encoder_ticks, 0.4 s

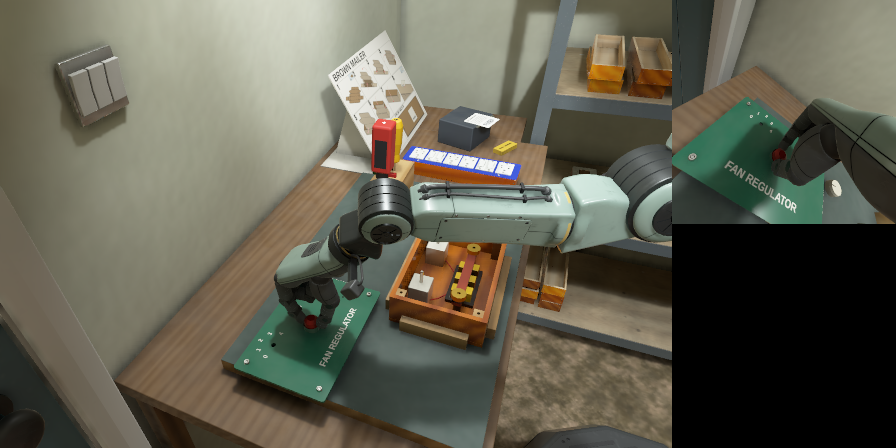R joints -83 26 68 -15 -60 25, 188 669 67, 0 0 -100, 47 88 0, 8, tips 19 35 148, 21 72 150, 8 52 82, -13 49 73. Torso joints 742. Base. Camera -341 648 649, 80 -5 -60, -10 -99 -6
1102,2345,2825,1879,1364,2330,8,19,35,148,21,72,150,8,52,82,-13,49,73,742,0,0,2048

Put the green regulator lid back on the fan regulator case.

1101,2344,2852,1883,1338,2323,0,21,57,142,24,53,142,8,52,78,-13,50,68,743,0,0,2048
